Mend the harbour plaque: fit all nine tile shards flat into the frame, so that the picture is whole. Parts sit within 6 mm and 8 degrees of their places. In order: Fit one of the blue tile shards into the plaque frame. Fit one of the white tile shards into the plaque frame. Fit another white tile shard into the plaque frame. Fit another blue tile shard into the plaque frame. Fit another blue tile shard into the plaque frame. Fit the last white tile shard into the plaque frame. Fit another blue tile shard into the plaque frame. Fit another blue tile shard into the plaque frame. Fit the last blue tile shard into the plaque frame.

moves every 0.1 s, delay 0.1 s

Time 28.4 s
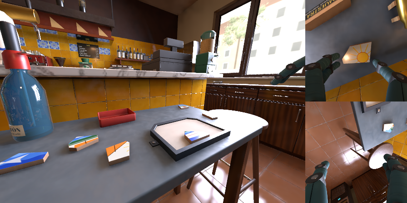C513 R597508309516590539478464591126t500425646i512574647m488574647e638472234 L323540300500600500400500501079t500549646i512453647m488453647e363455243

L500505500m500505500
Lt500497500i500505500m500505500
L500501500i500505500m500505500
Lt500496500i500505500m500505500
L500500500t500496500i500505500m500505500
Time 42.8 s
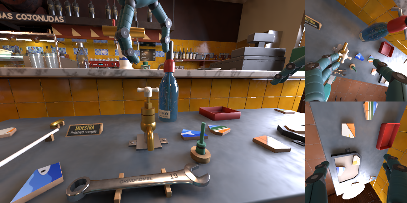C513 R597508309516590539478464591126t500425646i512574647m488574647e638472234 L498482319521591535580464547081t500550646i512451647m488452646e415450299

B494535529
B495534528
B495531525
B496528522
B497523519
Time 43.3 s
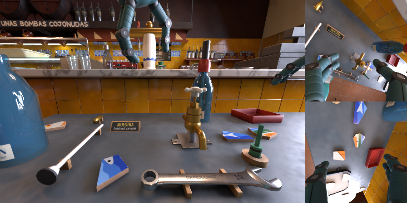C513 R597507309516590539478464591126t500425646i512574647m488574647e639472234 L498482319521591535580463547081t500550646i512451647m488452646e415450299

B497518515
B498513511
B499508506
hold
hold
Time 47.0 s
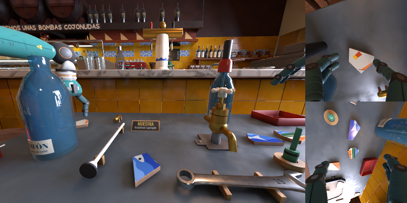C513 R597508309516590539478464591126t500425646i512574647m488574647e638472234 L421536346500600500535500594081t500550646i512451647m488452646e384473283

L501503505
L501503505
L501502504
L500503503501501500500
L500505502
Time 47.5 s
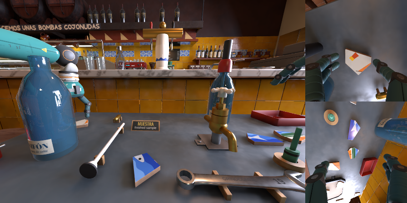C513 R597508309516590539478464591126t500425646i512574647m488574647e638472234 L422538348500600500535500593081t500550646i512451647m488452646e386474284

L500506500
L500506500
L500505500t500494500i500505500m500506501
L500505500
L500504500
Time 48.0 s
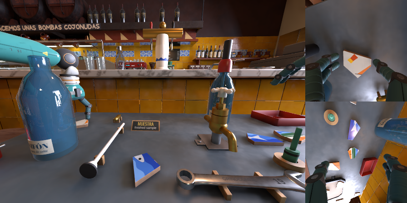C513 R597508309516590539478464591126t500425646i512574647m488574647e638472234 L422541349500600501536499593080t500549646i512452647m488452646e386475284

L500503500t500502500i500505500m500505500
Li500505500m500505500
L500500500i500505500
Li500505500m500505500
Li500505500m500505500
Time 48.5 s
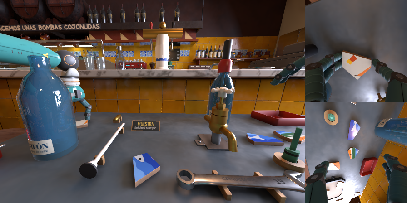C513 R597508309516590539478464591126t500425646i512574647m488574647e638472234 L422542349500600501536499593071t500547646i512459647m488459647e386476284

Li500505500m500505500
Li500505500m500505500
Li500500499m500505500
Lt500496500i500501500m500501500
Lt500492499i500504499m500503499
Lt500488499i500507499m500506498
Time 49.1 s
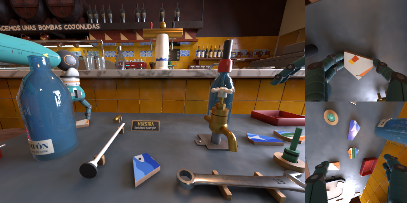C513 R597508309516590539478464591126t500425646i512574647m488574647e638472234 L422542349500600501536499593068t500549646i512463646m488464647e386476284

Lt500488499i500508499m500508498
Li500509499m500509499
hold
Lm500509499
Li500509499
hold
L500494500
L500485500
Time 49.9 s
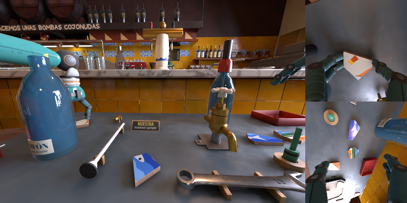C513 R597508309516590539478464591126t500425646i512574647m488574647e638472234 L422542349500600501536499593065t500546645i512464646m488464647e386476284

L501477500502503500500
L503474500505508501500
L507471500508514501500
L513468501510520501500
L521466502510524502500
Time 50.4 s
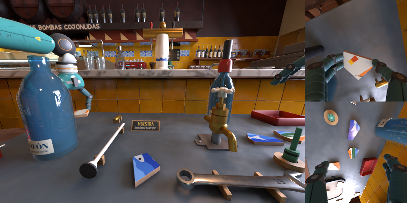C513 R597508309516590539478464591126t500425646i512574647m488574647e638472234 L424528349500600510550492586065t500546645i512464646m488464647e384471282

L529464503511527503500
L535464503510529504500
L539466502508530504500
L542469499505531504500
L545472494504531505500e517488514
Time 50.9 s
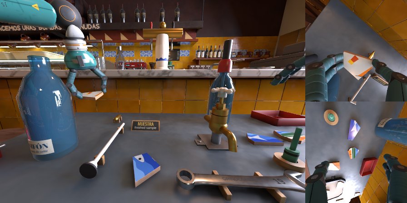C513 R597508309516590539478464591126t500425646i512574647m488574647e638472234 L442510351504596527587484547065t500546645i512464646m488464647e385465284

L547476489504531505500e517488513
L547478485504532505500
L547479483504531505500
L547482481504531505500
L547484480505531505500
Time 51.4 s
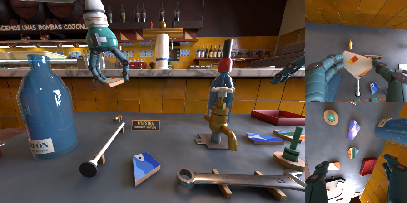C513 R597507309516590539478464591126t500425646i512574647m488574647e639471234 L467497343511595530599492489065t500546645i512464646m488464647e395459291

L547485478506531506500
L546486477506530506500
L547486477506531506500
L547486477506531506500
L546487477506530506500
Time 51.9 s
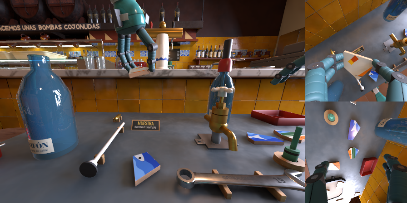C513 R597507309516590539478464591126t500425646i512574647m488574647e639472234 L492489331519593532576506436065t500546645i512464646m488464647e409455298

L543488479506528505500
L537489482506524505500
L531491485506519504500
L524493488505515503500
L516495492504510502500
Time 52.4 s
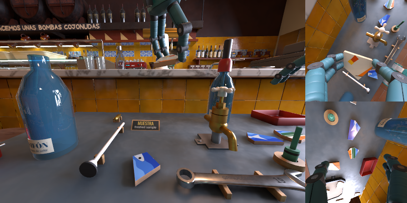C513 R597507309516590539478464591126t500425646i512574647m488574647e638472234 L513483321525591533540521411065t500546645i512464646m488464647e426450302

L507497497502505501500
hold
L499500500
hold
B500499500
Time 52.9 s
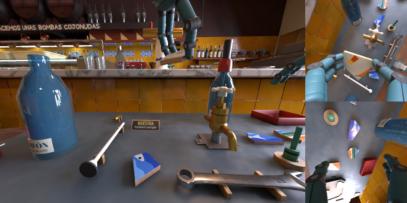C513 R597507309516590539478464591126t500425646i512574647m488574647e639472234 L515482320526591533533524409065t500546645i512464646m488464647e429449302

B500498500
B500496500
B500494500
B500492500
B500490500
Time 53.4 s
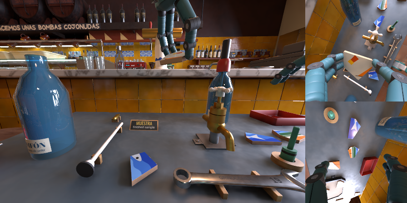C513 R597507309516590539478464591126t500425646i512574647m488574647e638472234 L515482320526591533533524409065t500546645i512464646m488464647e428449302

B500487500
B500485500
B500484500
B500482500
B500480500
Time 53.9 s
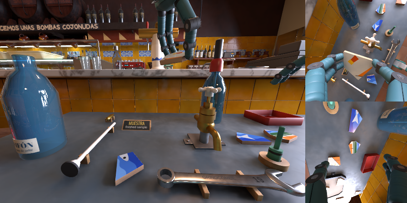C513 R597507309516590539478464591126t500425646i512574647m488574647e638472234 L515482320526591533533524409065t500546645i512464646m488464647e428449302

B500478499
B500477499
B500475500
B500473500
B500471500
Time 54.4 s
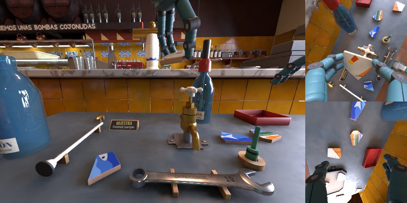C513 R597507309516590539478464591126t500425646i512574647m488574647e637472234 L515482320526591533533524409065t500546645i512464646m488464647e427449302

B499470500
B499469500
B500467500
B500466500
B500465499
